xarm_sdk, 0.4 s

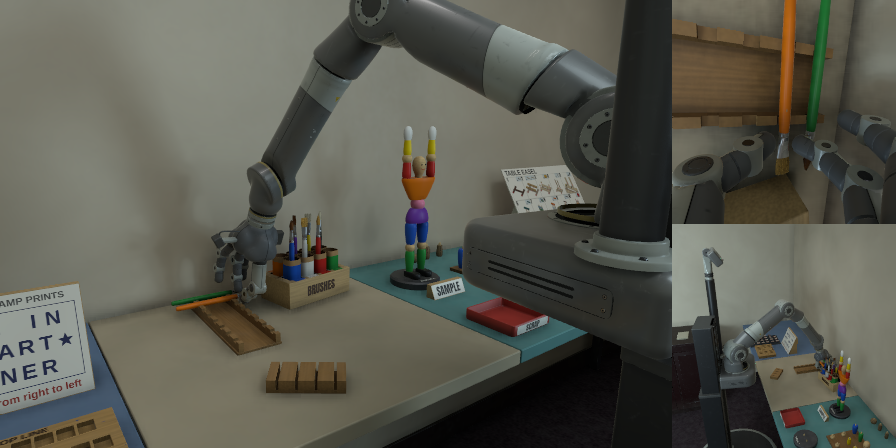R 704 304 41, 33 15 -93, 93 13 35, 16, tips 0 -21 176, 30 62 178, 0 19 178, -30 62 178. Base. Camera -312 593 403, 87 -45 -20, -46 -89 0
arm.set_servo_cartesian([703.9, 304.3, 40.7, 159.3, -5.7, 100.2])
arm.set_gripper_position(90)
arm.move_thumb(0.0, -20.7, 175.9)
arm.move_index(30.3, 62.4, 178.1)
arm.move_middle(0.0, 18.8, 177.7)
arm.move_ring(-30.3, 62.4, 178.0)
base.move(0.0, 0.0, 0.0)

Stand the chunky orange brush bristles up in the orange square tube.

arm.set_servo_cartesian([706.4, 305.9, 32.0, 159.1, -5.7, 100.2])
arm.move_thumb(0.0, -20.5, 176.0)
arm.move_index(30.3, 62.6, 178.0)
arm.move_middle(0.0, 18.7, 177.7)
arm.move_ring(-30.3, 62.3, 178.0)
